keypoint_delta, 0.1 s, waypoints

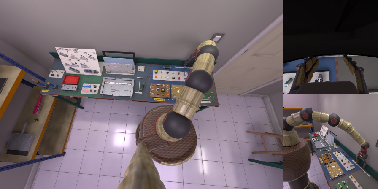R 531 1021 737, 1 100 6, 100 0 -9, 88. Base. Camera 1051, 0 93 36, 100 0 0

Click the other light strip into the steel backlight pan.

R499525503496501499505500499 B500499500
